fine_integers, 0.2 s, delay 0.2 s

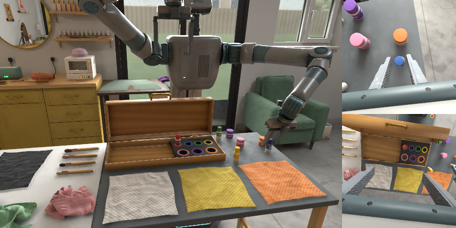R 405 -178 511, 0 0 -100, 0 100 0, 128. L 445 315 62, -42 -1 -91, -2 100 0, 40. Base. Camera 1376 -341 600, -92 15 -36, 16 99 1
40508,-17798,51106,-3,-31395,7,12800,44472,31479,6178,227,-27031,26,4019,0,0,0

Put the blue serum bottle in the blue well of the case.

40493,-17790,51111,0,-31405,2,12800,44467,31520,4581,217,-27107,33,4020,6,2,1
